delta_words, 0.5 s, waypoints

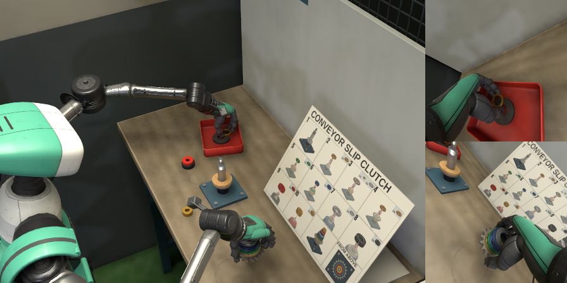R 22 1044 849, 0 100 0, 72 0 69, 69, tips 14 5 124, 21 90 125, 3 90 126, -13 83 121, -28 86 109. L -26 1095 1385, -1 100 -1, -71 -1 -70, 28, tips 15 -26 124, 24 -68 125, 6 -69 125, -10 -40 62, -21 -39 57. Base. Camera 1117, -4 63 77, 100 6 0

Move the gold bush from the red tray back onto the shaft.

R up 2 close 15t503537494i499477498m501488499r500498500 L left 2 up 64 near 22 cw 2 close 15t501489497i499506498m500506498r500499494l500499496 B500500500
